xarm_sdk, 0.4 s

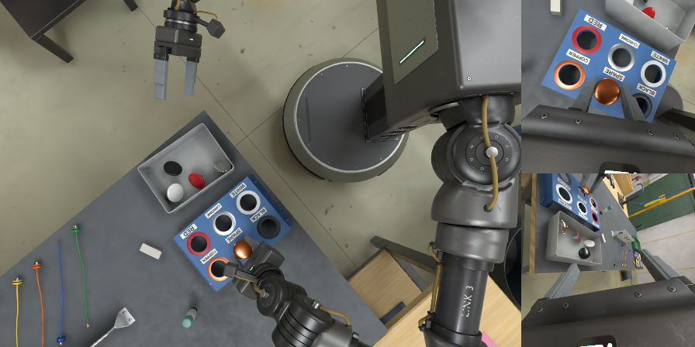R 563 71 209, 22 91 -36, 28 29 91, 110. L 454 426 84, 37 -33 -87, -65 -76 0, 46. Camera 402 293 940, 0 -5 -100, -100 7 0
right.set_servo_cartesian([563.1, 70.8, 209.2, 111.5, -11.1, 161.7])
right.set_gripper_position(850)
left.set_servo_cartesian([454.3, 426.3, 83.7, 179.7, -29.9, -40.7])
left.set_gripper_position(356)

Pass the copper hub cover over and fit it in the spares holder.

right.set_servo_cartesian([563.8, 70.9, 208.6, 111.5, -11.1, 161.7])
left.set_servo_cartesian([454.1, 428.2, 60.9, 179.8, -29.8, -40.7])
left.set_gripper_position(283)
